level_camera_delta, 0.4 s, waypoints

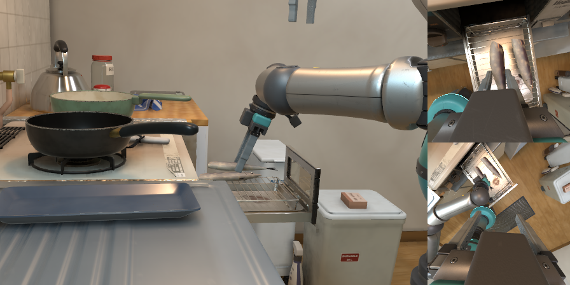R 206 -48 1188, 0 100 0, 60 0 80, 80. L 73 306 1151, -35 94 5, -5 -8 100, 30. Camera 1061, 1 21 98, 100 -4 0

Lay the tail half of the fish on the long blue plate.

R500500500 L484396405508505501499
